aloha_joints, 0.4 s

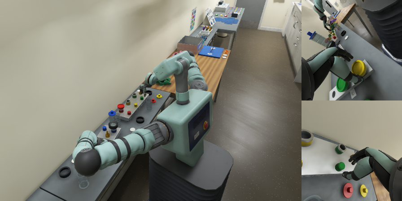R joints 111 74 -117 112 73 -66 119, 555 -295 885, 0 0 -100, 92 -40 0, 34, tips 13 16 104, 18 63 106, 4 62 105. L joints 53 105 -65 129 135 -42 -49, 359 289 866, 0 0 -100, -24 97 0, 62, tips 12 -2 104, 17 -76 106, 3 -76 105. Torso joints 193. Base. Camera -326 794 1764, 49 -67 -56, -80 -60 2
[0.930, 1.838, -1.129, 2.243, 2.363, -0.742, -0.860, 0.76, 0.012, -0.002, 0.104, 0.017, -0.076, 0.106, 0.003, -0.076, 0.105, 1.946, 1.298, -2.046, 1.959, 1.270, -1.147, 2.083, 0.43, 0.013, 0.016, 0.104, 0.018, 0.063, 0.106, 0.004, 0.062, 0.105, 0.193, 0.000, 0.000, 0.000]

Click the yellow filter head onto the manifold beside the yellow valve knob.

[0.902, 1.800, -1.147, 2.225, 2.309, -0.706, -0.869, 0.62, 0.012, -0.010, 0.104, 0.017, -0.072, 0.106, 0.003, -0.070, 0.105, 1.925, 1.337, -2.052, 1.791, 1.382, -1.179, 2.073, 0.42, 0.014, 0.015, 0.104, 0.018, 0.063, 0.106, 0.004, 0.063, 0.105, 0.193, 0.000, 0.000, 0.000]
